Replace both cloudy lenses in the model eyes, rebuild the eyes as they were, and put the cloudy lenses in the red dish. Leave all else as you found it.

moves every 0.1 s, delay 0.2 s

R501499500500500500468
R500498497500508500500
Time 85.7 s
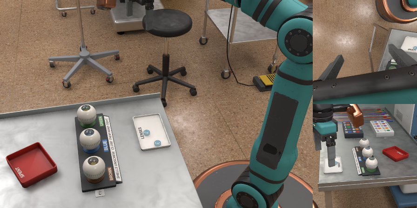C539 R486643534500600500557500418110

R498498494500520500500
R493498486500534501500
R488500479500543501500
R484503471500548501500
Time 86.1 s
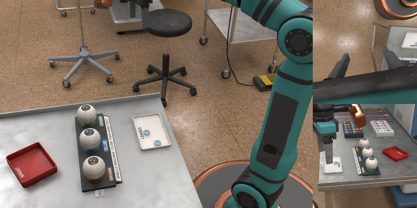C539 R485642532500600500540500408078

R481505467500549500500
R480507464500549500500
R479507463500549500500
R479507463500550501500
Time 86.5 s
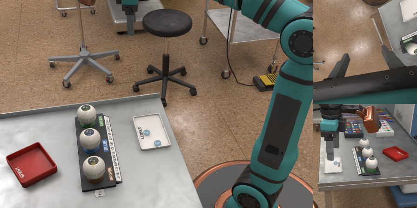C539 R479644524500600500491500400078

R479507463500550501500
R479508463500550501500
R479509463500549500500
R479509464500549500500
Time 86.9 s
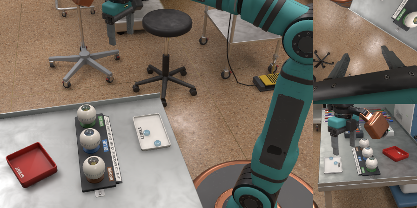C539 R471647509500600500432500427078

R479509464500549500500
R479509464500550501500
R479510464499550501500
R479510464499550501500
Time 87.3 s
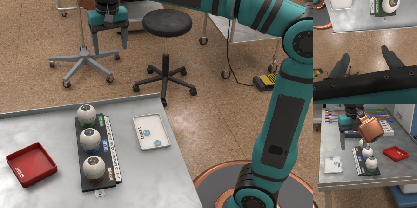C539 R464650499500600501405501469078

R479511464499550500500
R479511464500550500500
R479511464500551500500
R479512464500551500500
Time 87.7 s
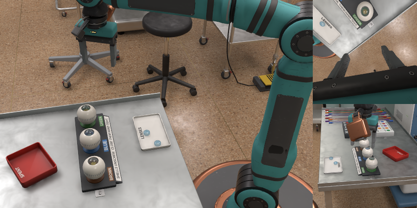C539 R457654486500600500404500528078

R480513465499551500500
R482515469499551500500
R486516474499553501500
R491515483500546501500
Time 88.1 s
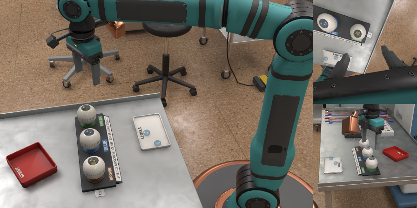C539 R448660473500600500443500582078

R496513491500535500500
R499508497499521500500
R501504499499510500500
hold
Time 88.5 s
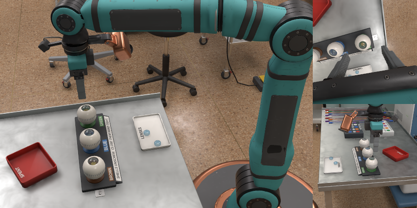C539 R446665469500600501486499599078

R502499500
hold
hold
hold
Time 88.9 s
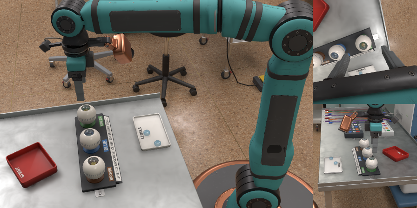C539 R446665469500600500489500599078

hold
R503498499
R503497499
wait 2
R501499500
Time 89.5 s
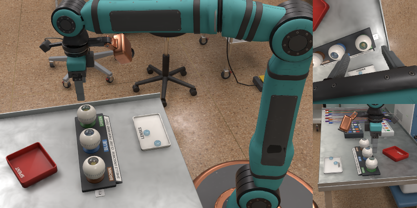C539 R446665468500600500489500599078

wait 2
R504501498
R505504496500499500500
R506511495
R504518496
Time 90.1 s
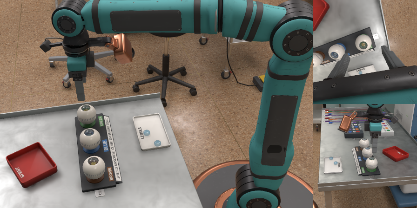C539 R446665468500600500489500599078

R503524498
R502529499
R501534499
R501537500
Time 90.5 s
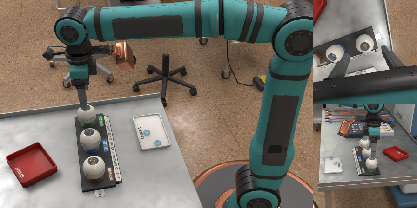C539 R447673467500600500488500599078

R501533500
R502525500
R502514500
R501506499
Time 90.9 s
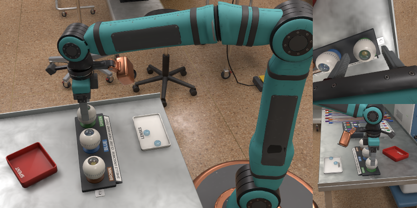C539 R447684467500600500488500599078

hold
hold
R502499500500500500470
hold
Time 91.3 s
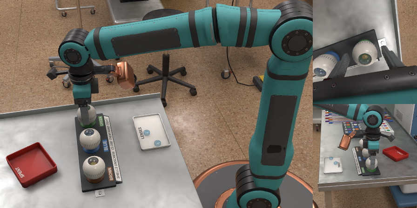C539 R447687467500600500488500599078

hold
hold
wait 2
R501498500500481500500
R501498500500461500500
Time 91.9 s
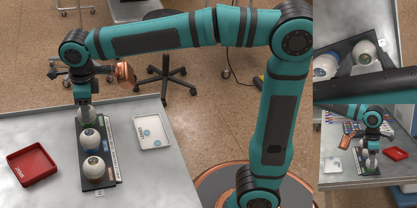C539 R447687467500600500488500599057

R501498500500443500500
R501498500500435500500
R501498500500432500500
R501498500500430500500
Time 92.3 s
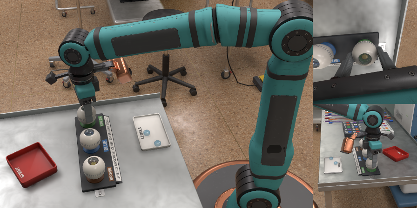C539 R447687467500600500454500589057

R501498500500430500500
R501498500500430500500
R501498500500430500500
R501498500500431500500
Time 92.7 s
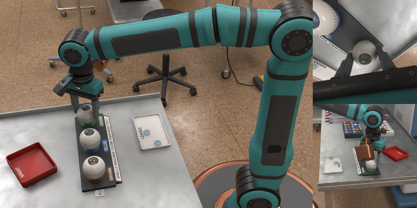C539 R447687467500600500404500527057

R501498500500431500500
R501498500500431500500
R501498500500430500500
R501498500500430500500
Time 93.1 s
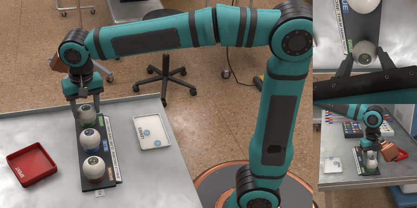C539 R447687467500600500420500440057

R501498500500430500500
R501498500500430500500
R501498500500430500500
R501498500500430500500
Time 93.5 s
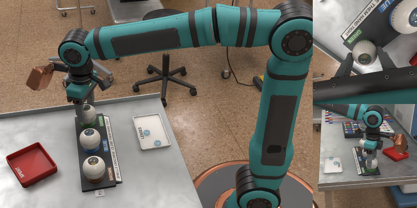C539 R447687467500600500481500402057

R501498500500431500500
R501498500500431500500
R501498500500431500500
R501498500500430500500
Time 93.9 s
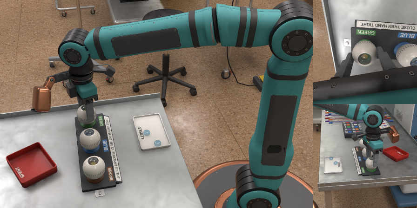C539 R447687467500600500567500426057

R501498500500430500500
R501498500500430500500
R501498500500430500500
R501498500500431500500
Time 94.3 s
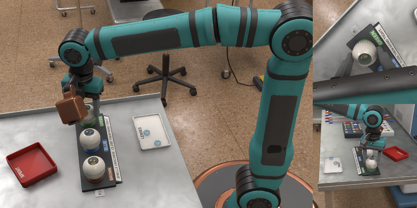C539 R447687467500600500599500489057

R501498500500431500500
R501498500500438500500
R501498500500448500500
R501498500500466500500
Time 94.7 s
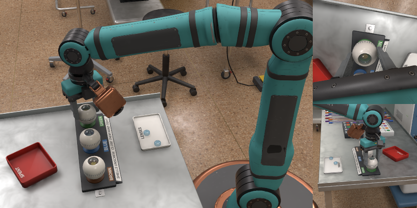C539 R447687467500600500568500573057

R501498500500482500500
hold
hold
hold
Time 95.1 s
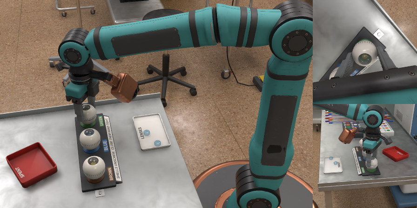C539 R447686467500600500535500594057

R501498500500500500510
R501498500500500500509
hold
hold
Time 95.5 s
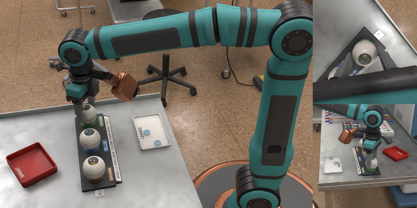C539 R447686467500600500535500594066

R501499500500502501500
R501499500500516501500
R502499500500535500500
R502499499500553500500
R501499499500563500500
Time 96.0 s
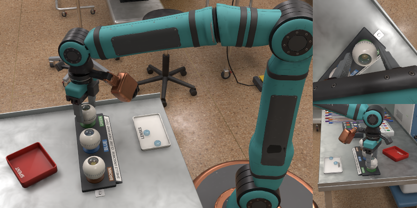C539 R447686467500600500543500590066

R501499500500568500500
R501498500500570500500
R502498500500570501500
R502498500500570501500
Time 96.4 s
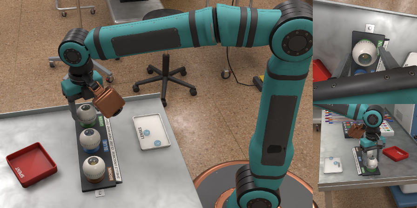C539 R447686467500600500593500538066

R502499500500570501500
R501499500500571501500
R501499500500571501500
R501498499500570501500
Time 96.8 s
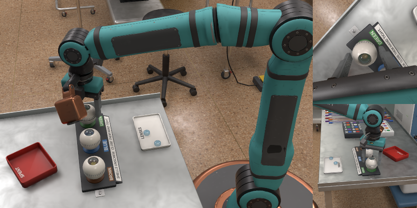C539 R448686467500600500590500457066

R501498500500570501500
R501499500500570501500
R501499500500570501500
R502499499500570500500
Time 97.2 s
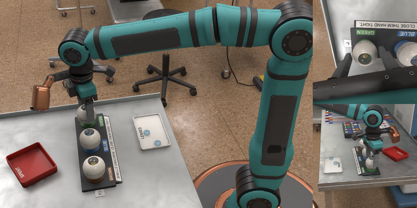C539 R447686467500600500528500404066

R502498499500568500500
R501499499500560500500
R501499500500548500500
R501499500500532500500
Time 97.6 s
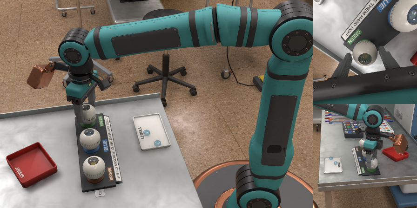C539 R447686467500600500449500414066

R501499500501518500483
hold
hold
hold
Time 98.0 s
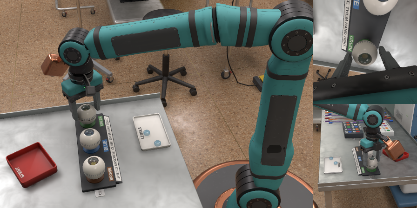C539 R447686467500600500422500438058

R502498500500495500500
R502498500500479500500
R502498500500460500490
R502498500500444500500
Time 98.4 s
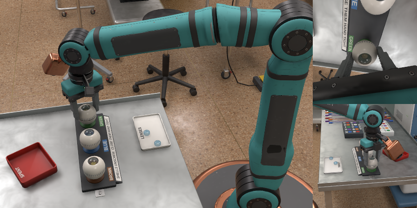C539 R447686467500600500421500439057

R502498500500436500500
R502498500500432500500
R502498500500432500500
R502498500500432500500
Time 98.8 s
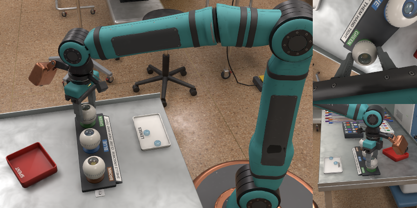C539 R447686467500600500475500403056

R502498500500432500500
R502498500500431500500
R502498500500431500500
R502498500501431500500
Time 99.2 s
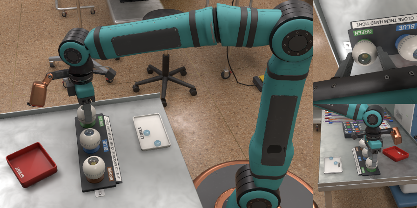C539 R447686467500600500552500415056

R502498500501432500500
R502498501501432500500
R501498501501432500500
R501498501501432500500
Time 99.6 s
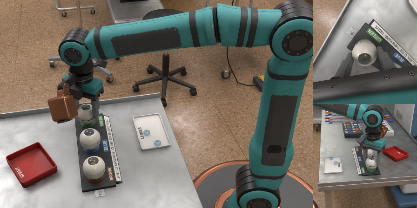C539 R447686467500600500598500479056

R501498501501432500500
R501498501501432500500
R501498500501438500500
R501498500501447500500
